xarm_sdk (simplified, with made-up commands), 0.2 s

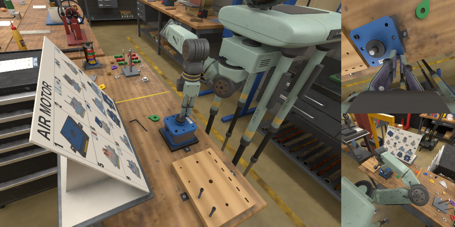R 478 53 84, 0 0 -100, -34 -94 0, 8. Base. Camera 812 504 524, -39 -66 -64, -89 46 7
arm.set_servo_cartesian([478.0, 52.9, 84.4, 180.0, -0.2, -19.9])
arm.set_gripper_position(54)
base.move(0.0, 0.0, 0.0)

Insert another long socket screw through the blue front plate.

arm.set_servo_cartesian([479.5, 55.9, 82.4, 180.0, -0.2, -50.4])
arm.set_gripper_position(37)
base.move(-0.1, 0.0, 0.0)
